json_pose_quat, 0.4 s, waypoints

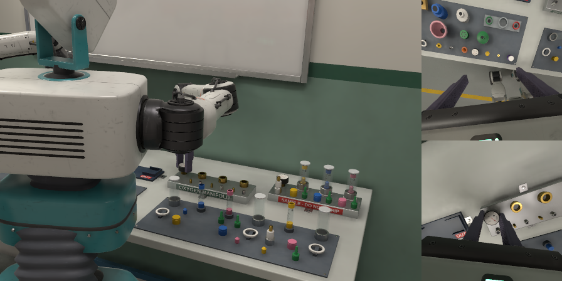R 619 -169 815, 0 0 -100, -71 -70 0, 39. L 366 142 1008, 0 0 -100, 0 -100 0, 128. Base. Camera -821 -373 1435, 94 8 -34, 9 -100 3
{"right": {"position": [0.619, -0.169, 0.815], "rotation": [0.002, -0.923, 0.385, 0.000], "gripper": 0.039}, "left": {"position": [0.366, 0.142, 1.008], "rotation": [0.000, 1.000, 0.000, 0.000], "gripper": 0.128}, "base": [0.000, 0.000, 0.000]}

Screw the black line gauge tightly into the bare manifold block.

{"right": {"rotation": [0.001, -0.664, 0.748, 0.001], "gripper": 0.034}}
